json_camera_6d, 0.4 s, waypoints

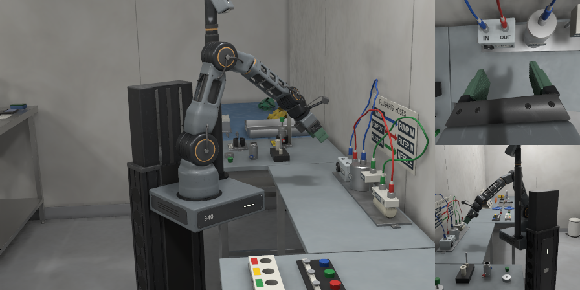R 383 -38 2093, 64 71 30, 19 23 -95, 76. Base. Camera 665, -4 -97 -23
{"arm": {"position": [0.383, -0.038, 2.093], "rotation": [0.745, -0.667, -0.008, 0.193, 0.227, -0.955], "gripper": 0.076}, "base": [0.000, 0.000, 0.000]}

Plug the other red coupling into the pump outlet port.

{"done": true}
